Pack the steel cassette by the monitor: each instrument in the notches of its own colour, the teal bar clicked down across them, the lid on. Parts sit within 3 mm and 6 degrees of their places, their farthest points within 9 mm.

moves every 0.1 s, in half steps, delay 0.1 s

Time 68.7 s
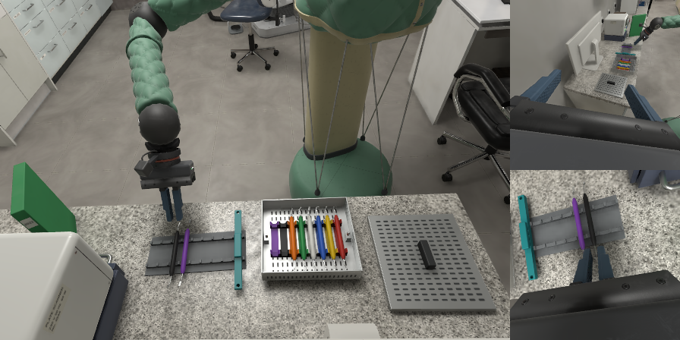C548 R443651349503583444400500496011e409601503 L659551335415537464475531592110e734617443

hold
hold
hold
R500508494
R500518487
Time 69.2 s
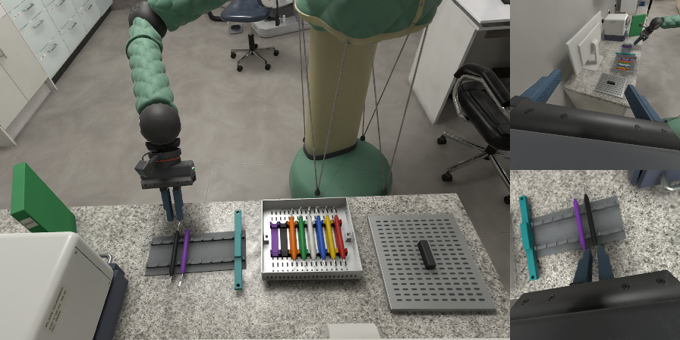C548 R443651349503582444400500496011e409601502 L659551335415537464475531592110e734617443

R501522485
R502518488
R503510492
hold
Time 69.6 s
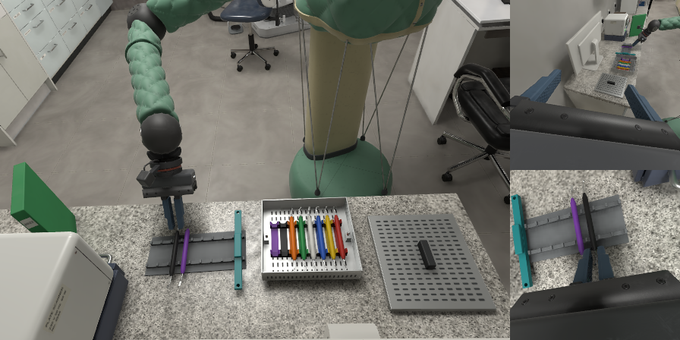C548 R443656346502583444400500496011e408601499 L659551335415537464475531592110e734617443

R502498501
R501496503500500500489
hold
hold
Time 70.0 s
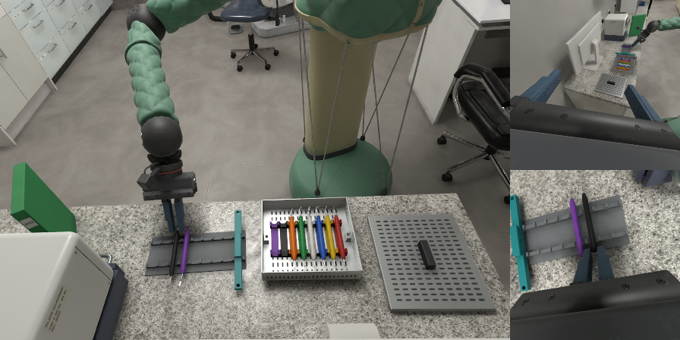C548 R443657346502583444400500496001e408601499 L659551335415537464475531592110e734617443

hold
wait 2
R501482503
R502466501
R509448503
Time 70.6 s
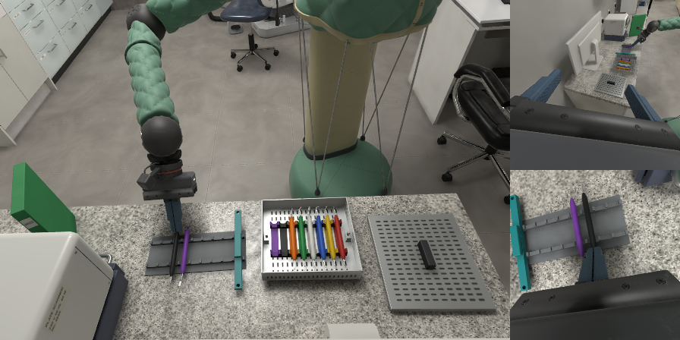C548 R443655346503583444400500496000e408600499 L659551335415537464475531592110e734617443

R521438505
R552450507499502502500
R583466509
R603484513500504500500
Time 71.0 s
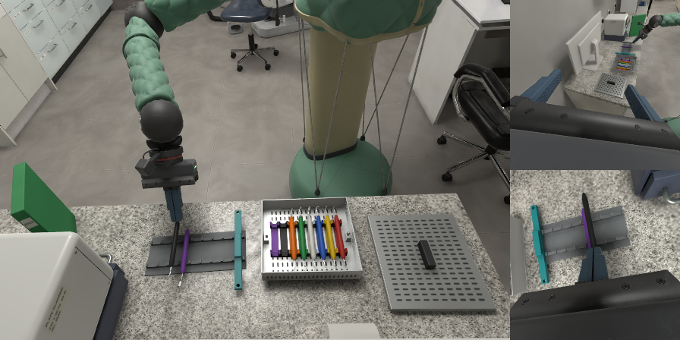C548 R450645346502583444400500497000e407599496 L659551336415537464475531592110e734617443

R605492514
R608496513e498496444
R608496513500502500500
R607496515
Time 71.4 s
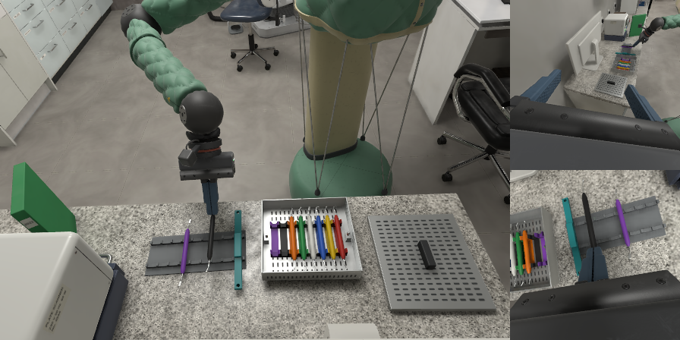C548 R472644348501583444400500499000e407598487 L659551335415537464475531592110e734617443

R607496515500502500500
R605498514e500472411
R599498512500502500500
R581502510
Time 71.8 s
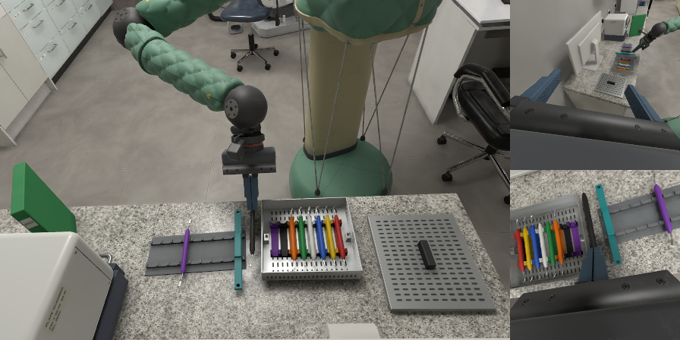C548 R493644351499583444400499500000e407593471 L659551335415537464475531592110e734617443

R562506510
R537508508501500498500
R519506506
R507504504
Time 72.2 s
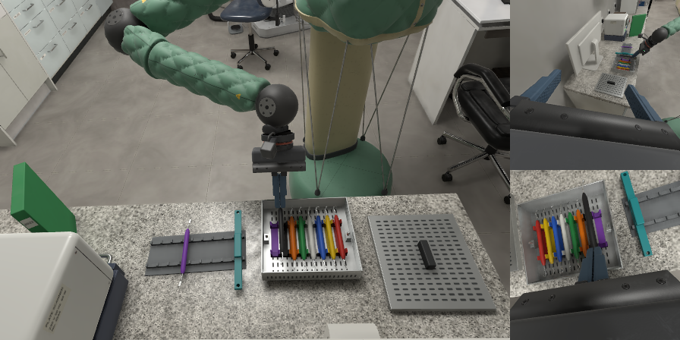C548 R504646352499583444400500502000e407590463 L659551335415537464475531592110e734617443

hold
R499496504
hold
hold
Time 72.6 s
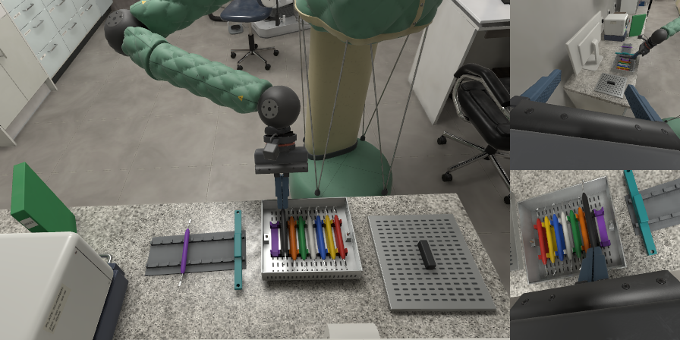C548 R505647352499583444400500501000e407590462 L659551335415537464475531592110e734617443

R501496503498500499500
hold
R499504502
R499516502
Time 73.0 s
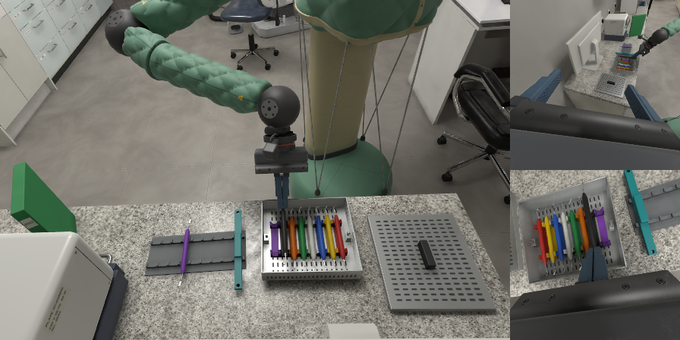C548 R505647352499582443400500501000e408591463 L659551335415537464475531592110e734617443

R501528503
R501532504e509526499
R499528504e511528499
R499520504
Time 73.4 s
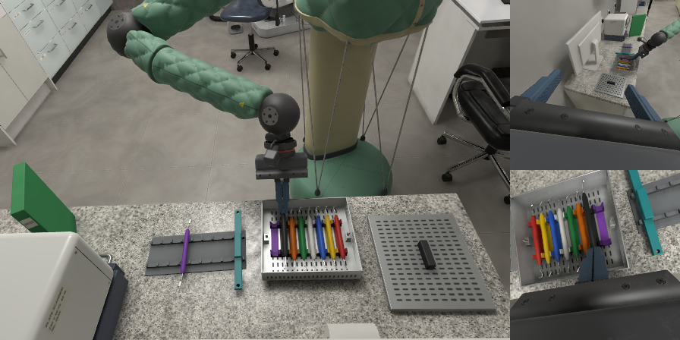C548 R505653352499582443400500501000e409595464 L659551335415537464475531592110e734617443

R501510503
R501504503
hold
R499498504
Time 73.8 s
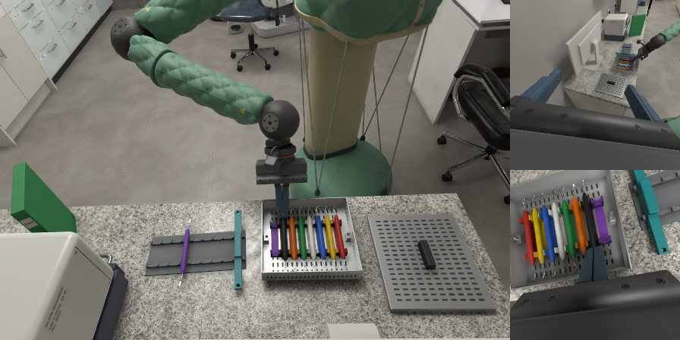C548 R505656352499582443400500501000e409596464 L659551335415537464475531592110e734617443

hold
hold
R501496503
R501496503500502500510
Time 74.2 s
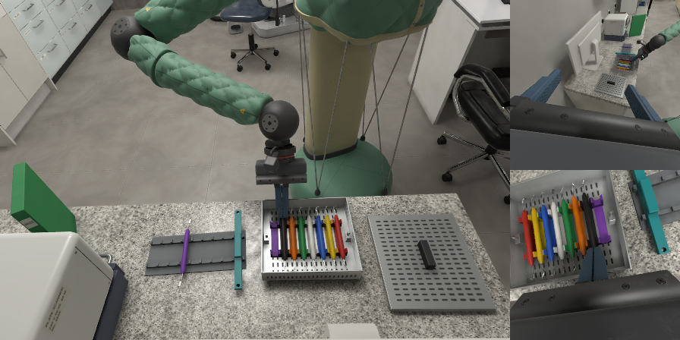C548 R505656352499582443400500501000e409596464 L659551335415537464475531592110e734617443

R499496502500502500507
hold
hold
hold
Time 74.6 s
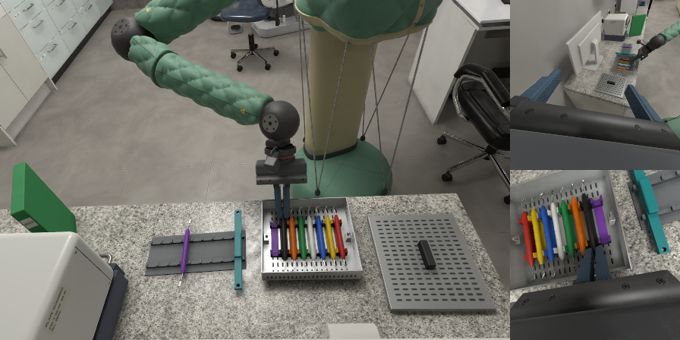C548 R504656352499583444400500502005e409596464 L659551335415537464475531592110e734617443

hold
R501492503
R501488503
R501476504
R501464504
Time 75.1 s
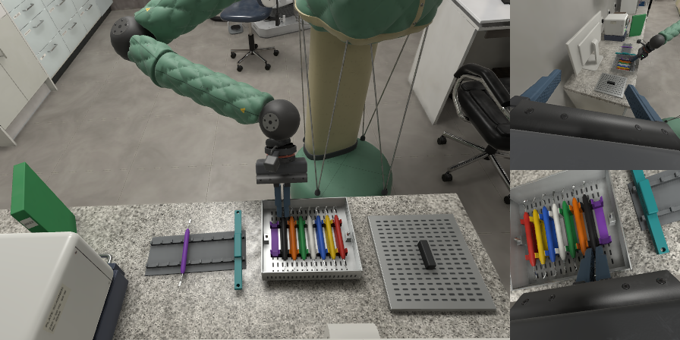C548 R505654352499583444400500502005e409595463 L659551335415537464475531592110e734617443

R491452503500498500500e493476496
R471446505e489472513
R447454508500498500507e488486542
R426474507e490510566
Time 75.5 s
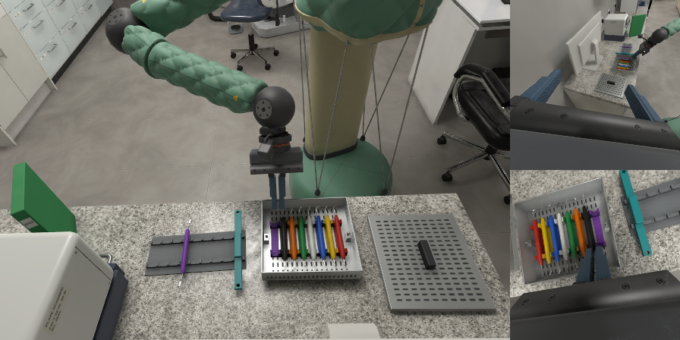C548 R499645352500583444400500501005e406591469 L659551335415537464475531592110e734617443

R413490507500498500500e497528579
R401496507499496502500
R392496508
R387498509499498502500
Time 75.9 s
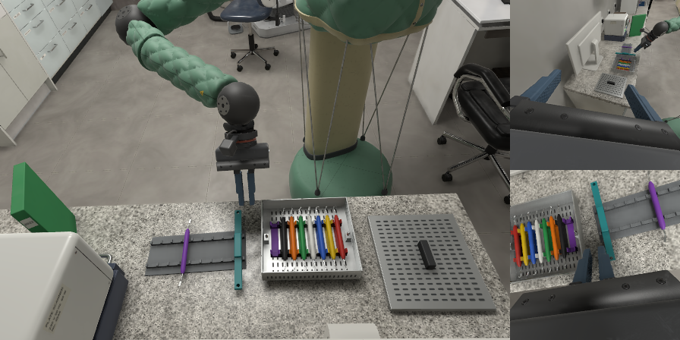C548 R479644353501583444400500499012e406597488 L659551336415537464474531592110e734617443

R388498507500498500500
R387500504500498500500
R396506501499498502500
R420518492497498501500
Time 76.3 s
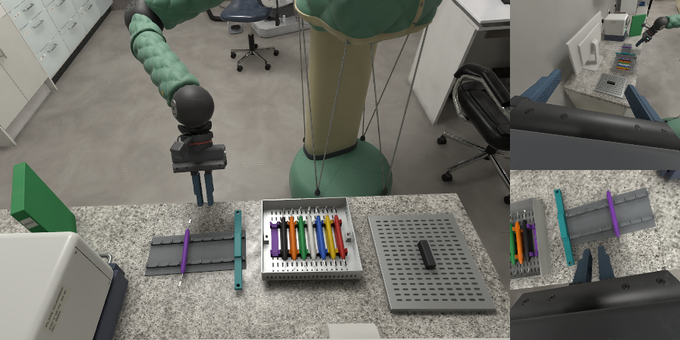C548 R456645354502583444400500497012e407598502 L659551336415537464475531592110e734617443

R449528483
R474526483500500500500
R491516489
R499506496
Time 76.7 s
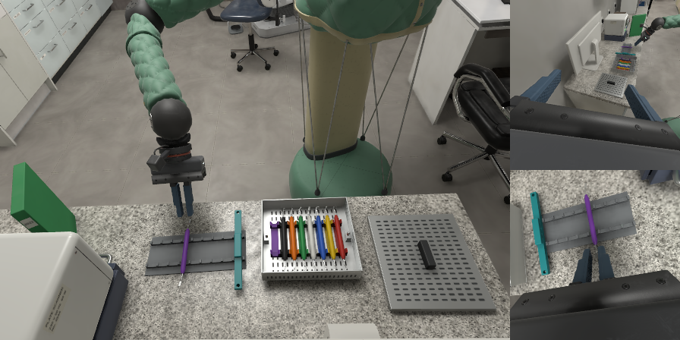C548 R448651351502583444400500496012e407598502 L659551335415537464475531592110e734617443

hold
hold
hold
R502508494
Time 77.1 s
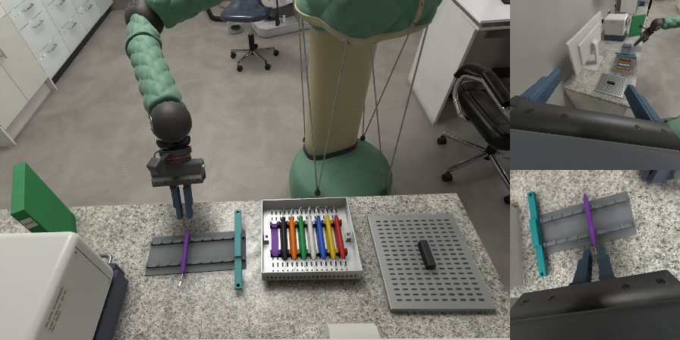C548 R449651350502583444400500496012e407598501 L659551336415537464475531592110e734617443

R503518486
R503522484
R501518490
R502510494
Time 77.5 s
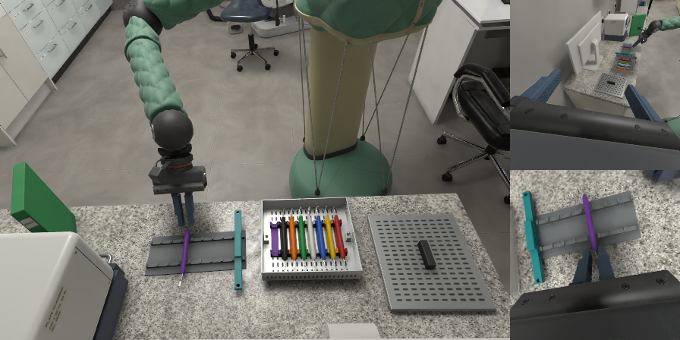C548 R449656347502583444400500496012e407598498 L659551335415537464475531592110e734617443

R503502499
hold
hold
R501496503500500500488
hold
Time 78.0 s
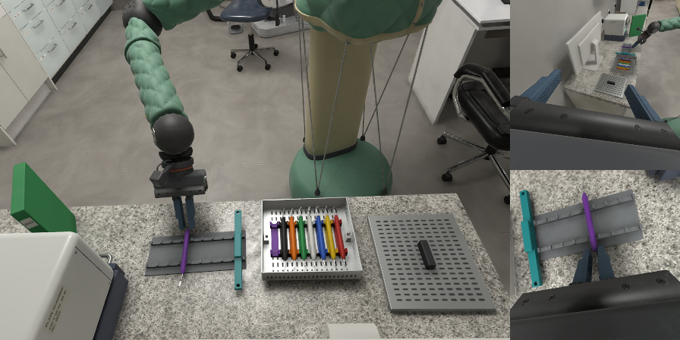C548 R449656347502583444400500496012e407598497 L659551335415537464475531592110e734617443

hold
hold
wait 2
R499482502
R501466503
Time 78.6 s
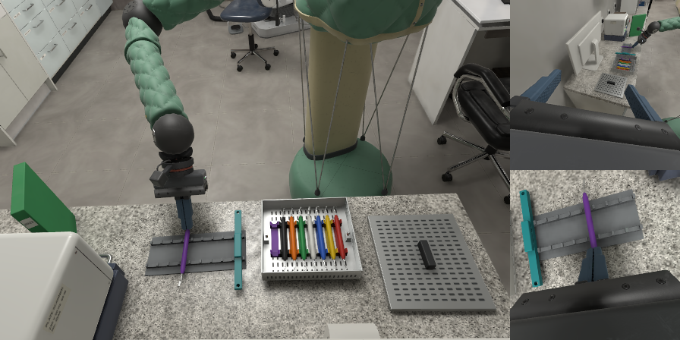C548 R449656347502583444400500496000e407597497 L659551335415537464475531592110e734617443

R509448503e497496489
R523440506
R552450507499502502500
R581468510
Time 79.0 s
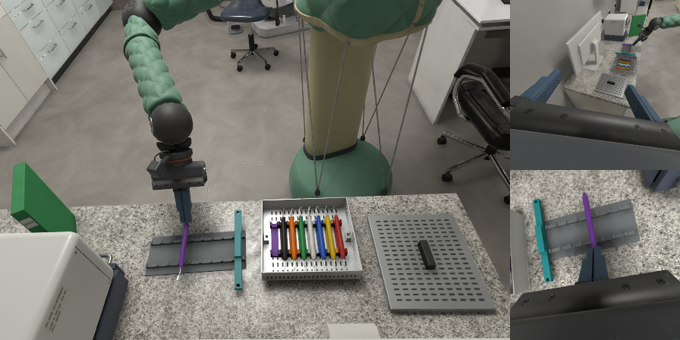C548 R452646347502583444400500496000e406597496 L659551335415537464475531592110e734617443

R602484511500504500500
R605494514
R608496513498502499500
R607496515500502500500
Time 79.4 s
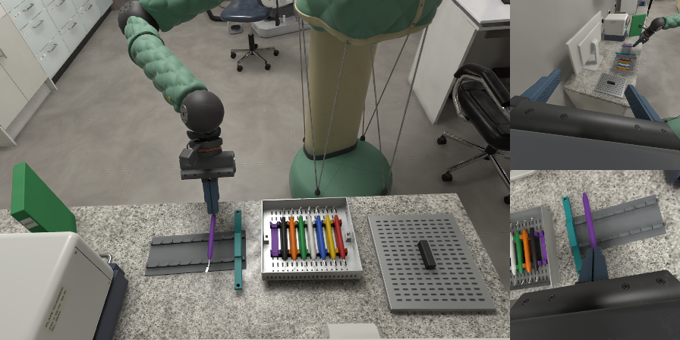C548 R472644349500583444400500499000e406595487 L659551335415537464475531592110e734617443

R603496513500502500500e498474417
R597498513500502500500
R582502513
R564506511501502498500
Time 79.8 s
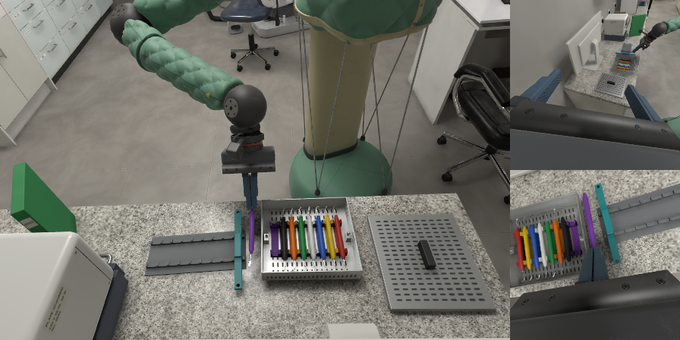C548 R492644351499582443400499501000e406590472 L659551335415537464475531592110e734617443

R539508509
R520506504
R507504504
hold
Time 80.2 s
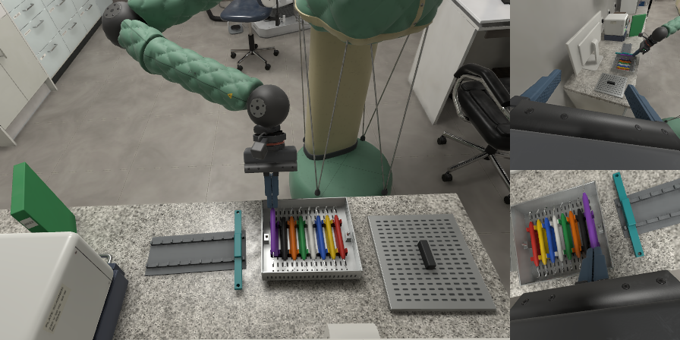C548 R499647352499583444400500502000e406587466 L659551335415537464475531592110e734617443

hold
hold
R501510503
R499524502
R499532504
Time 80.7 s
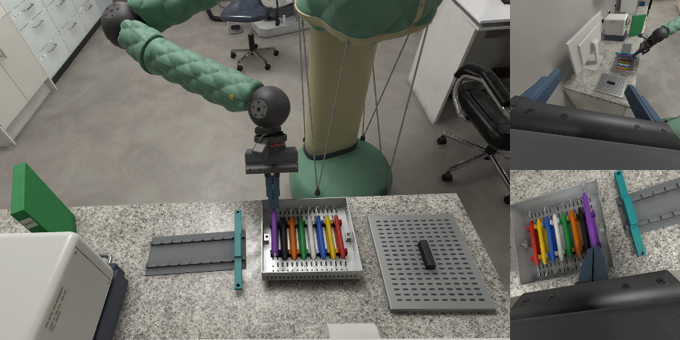C548 R500649352499583444400500501000e406587466 L659551335415537464475531592110e734617443

R499530504
R501522504
R501514503
R501506503
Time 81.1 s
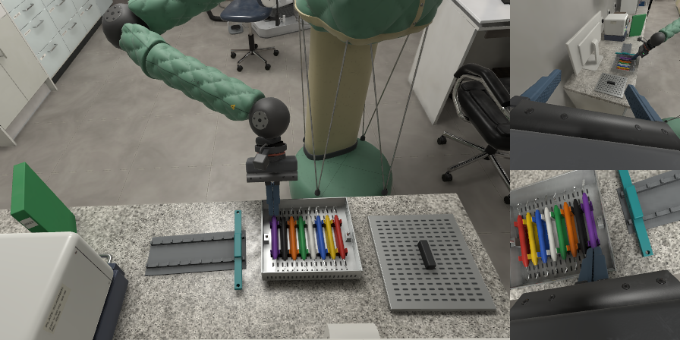C548 R500655352499583444400500501000e406588465 L659551335415537464475531592110e734617443

R501502504
hold
hold
R499496502
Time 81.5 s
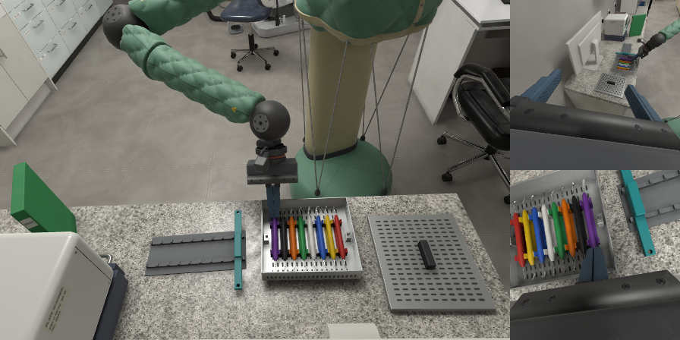C548 R500656352499583444400500501000e406589465 L659551335415537464475531592110e734617443

hold
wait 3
R498496506
hold
hold
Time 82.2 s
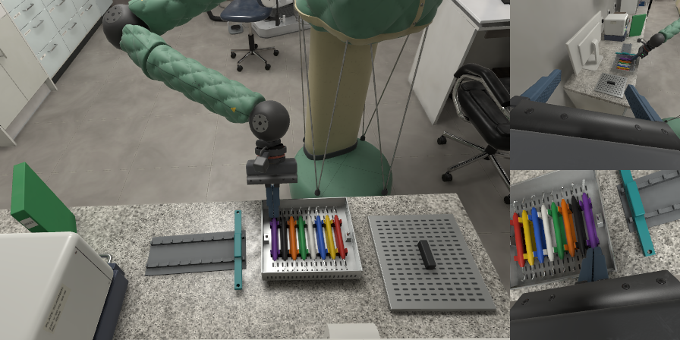C548 R499656352499583444400500501000e406589466 L659551335415537464475531592110e734617443

hold
R501496503500500500510
R501496503499500502507
hold
hold
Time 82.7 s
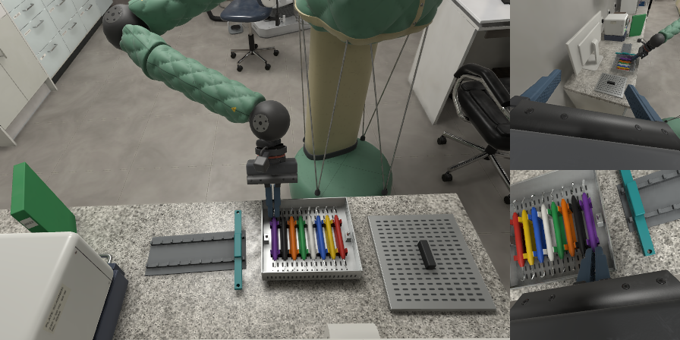C548 R499656352499583444400499501005e406588465 L659551335415537464475531592110e734617443

R499494504
R499490504
R501482503
R501470503e498494493
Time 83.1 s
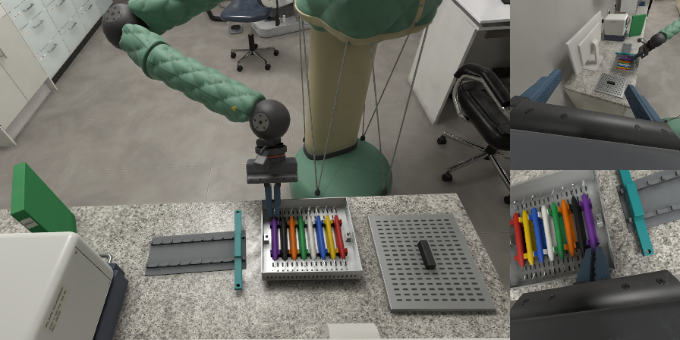C548 R499655352499583444400499501005e406588465 L659551335415537464475531592110e734617443

R497458501500498500500
R483448494503498499500
R464446482506496500521
R439464463508494501500
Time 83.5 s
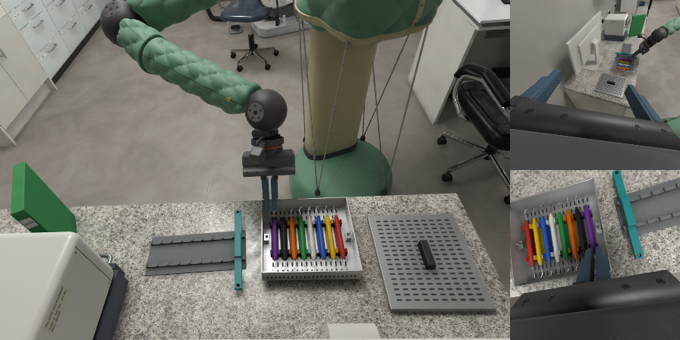C548 R496646350500584445400500500005e405585467 L659551335415537464475531592110e734617443

R420486448508494501500
R421504446506496500500
R438514452506496500500
R465518467
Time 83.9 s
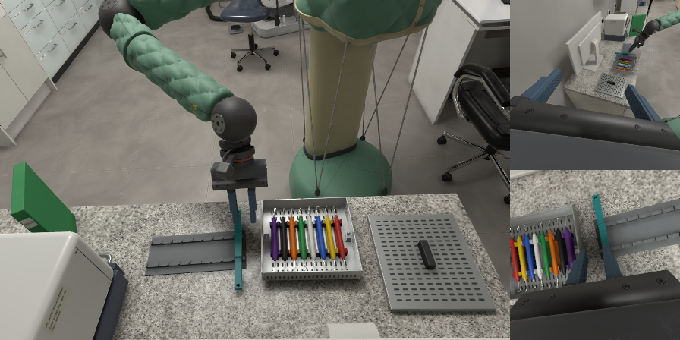C548 R481646339502587450400500496026e404583468 L659551335415537464475531592110e734617443

R485514482
R496508494
hold
hold
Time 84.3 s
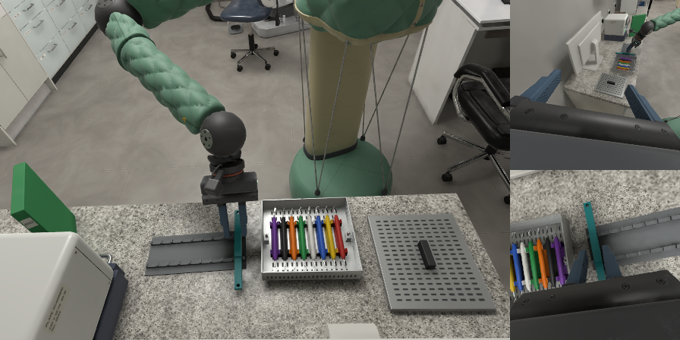C548 R479649337502587450400500496026e404581466 L659551335415537464475531592110e734617443

hold
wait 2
R503496503
hold
R503496503
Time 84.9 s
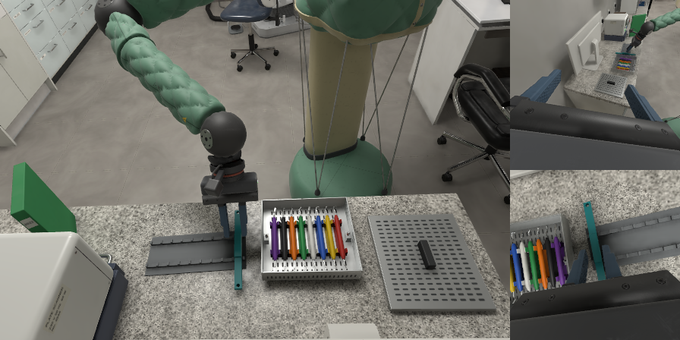C548 R479649337502587450400500496026e404581465 L659551335415537464475531592110e734617443

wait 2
R501496503
R501504498
R501518490
R501528484
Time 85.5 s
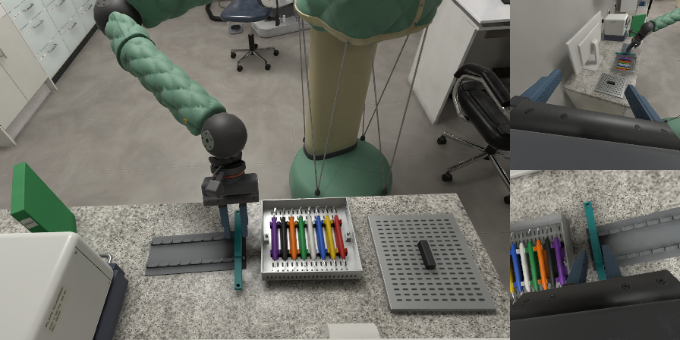C548 R479651335502587450400500495026e404579463 L659551336415537464475531592110e734617443

R501528484e504458449
R501522490e504462455
R499512496
R499502502
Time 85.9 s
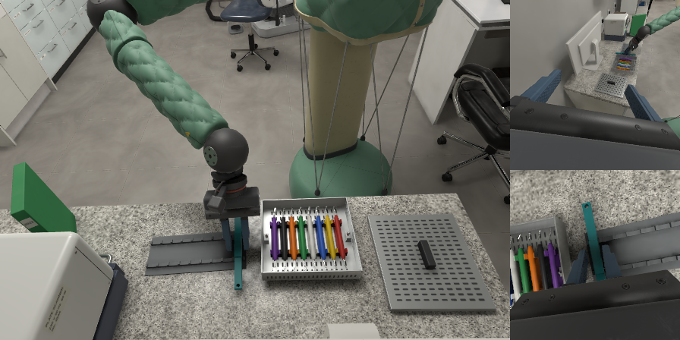C548 R479657332502587451400500496026e405575458 L659551335415537464475531592110e734617443

R501496503
hold
R501494504500500500474
R501496504
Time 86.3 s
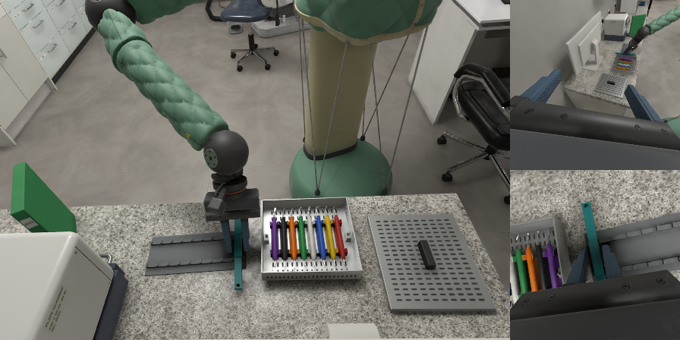C548 R479657332502587451400500496026e405574457 L659551335415537464475531592110e734617443

hold
hold
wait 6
R498494506
hold
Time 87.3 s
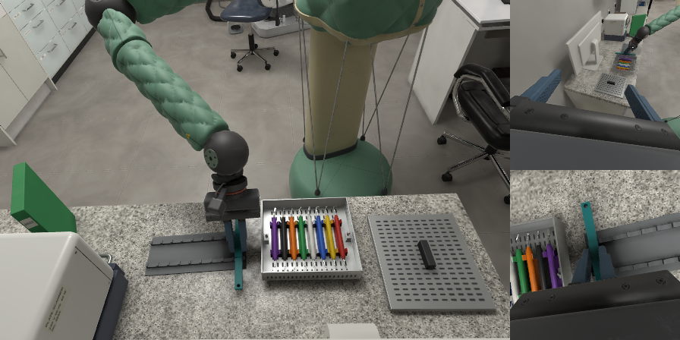C548 R479657332502587451400500496014e405574457 L659551335415537464475531592110e734617443

hold
hold
R503482505
R503466505
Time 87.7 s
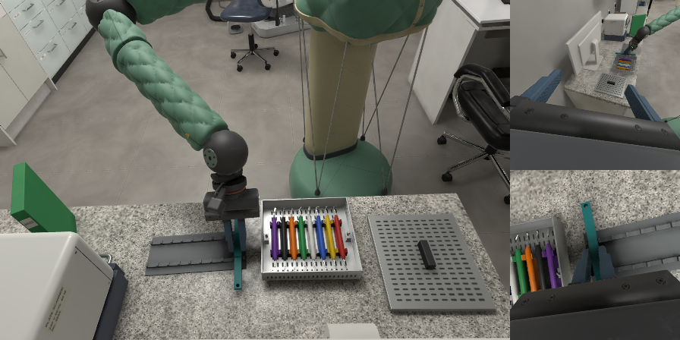C548 R479657332502587451400500496014e405575458 L659551335415537464475531592110e734617443

R501450504
R501442504500502500500
R501446503498514499500
R505458504498528499500
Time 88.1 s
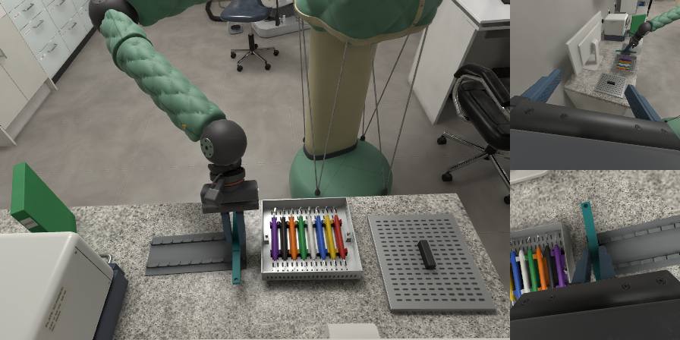C548 R479647332501587450400500497014e405577460 L659551336415537464475531592110e734617443

R511472504500536500500
R519480506502538501500
R519488506500532500500
R515492507500526500500e519336405
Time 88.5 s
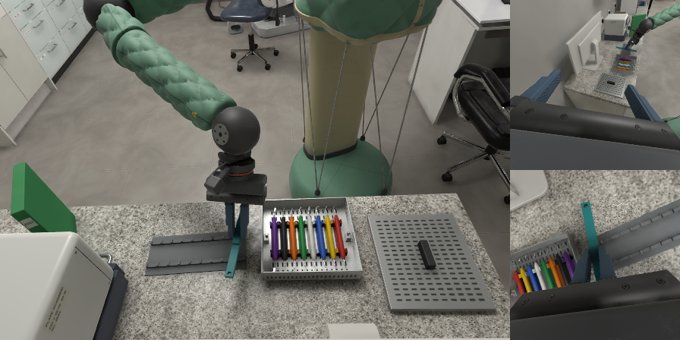C548 R482643332489587452402500522014e406565450 L659551335415537464474531592110e734617443

R512494508500522500500e534318398
R516490508500524500500e546326395
R525494508500528500500e559364393
R531496508502536501500e565396393
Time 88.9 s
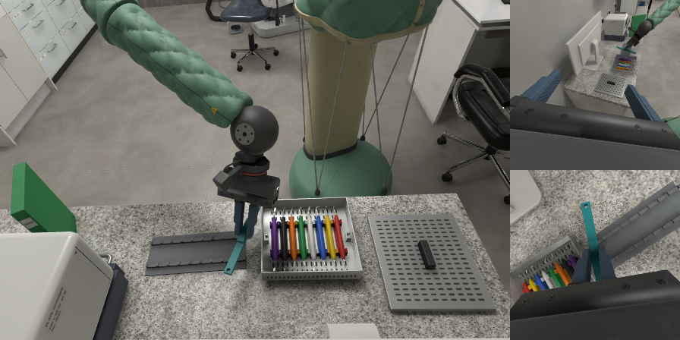C548 R485642333481587454408500539014e412538434 L659551335415537464475531592110e734617443

R535496510502538501500e571420395
R535496510500540500500
R533496509498540499500
R533496509500540500500
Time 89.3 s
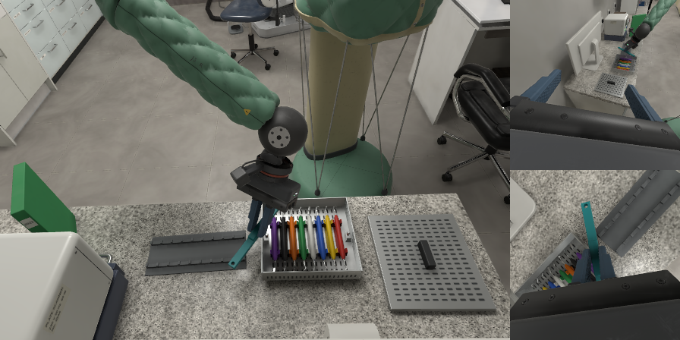C548 R492642334469587461422500562014e424525417 L659551335415537464475531592110e734617443

R533494509501540498500
R535494510500540500500
R533496509500540500500
R533496509500538500500e568472434
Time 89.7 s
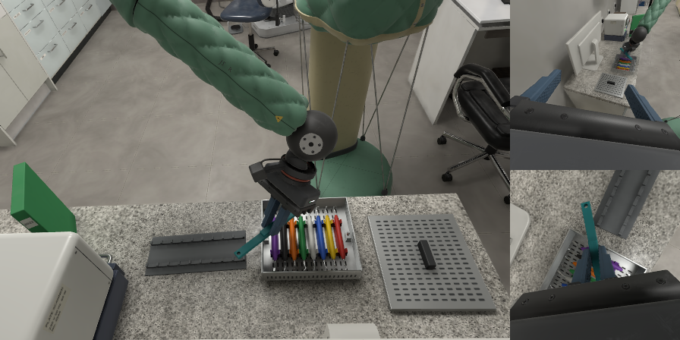C548 R499643335459587471442500582014e435520404 L659551335415537464475531592110e734617443

R535496510500538500500e570474437
R535494510500540500500e583460435
R535496510500540500500e582464439
R533494509500540500500e568482447
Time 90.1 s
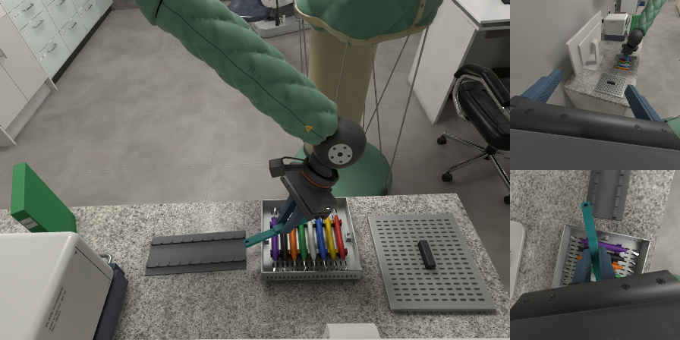C548 R506643337453587483467500594014e448512394 L659551335415537464475531592110e734617443

R528500511500540500500e550502458
R527500509501538498500
R525502508500530500500
R523502506500522500500
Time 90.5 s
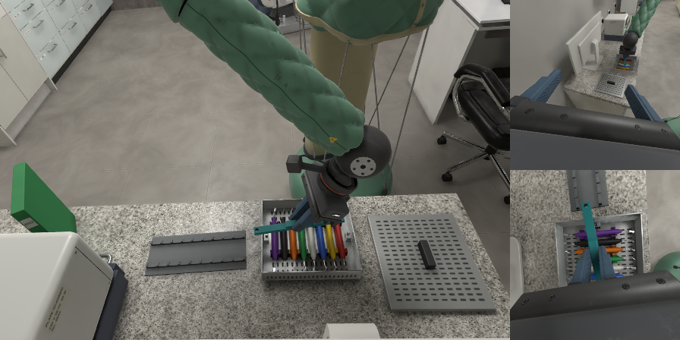C548 R511643338451587497494500600014e455512388 L659551335415537464475531592110e734617443

R519508506500512500500
R511510504
hold
hold
